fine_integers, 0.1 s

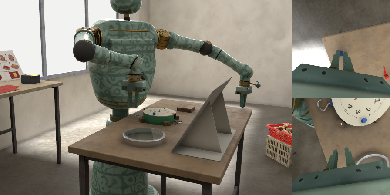R 298 -104 107, -1 -1 -100, 83 56 -1, 23. L 376 666 30, 0 0 -100, 9 -100 0, 13. Base. Camera 1541 -920 458, -79 57 -21, 58 81 2
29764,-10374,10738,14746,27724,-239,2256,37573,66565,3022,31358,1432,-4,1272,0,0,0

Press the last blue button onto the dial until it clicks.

29753,-10387,10745,14745,27721,-233,2256,37527,66549,6238,31347,1426,-19,16,1,4,-2
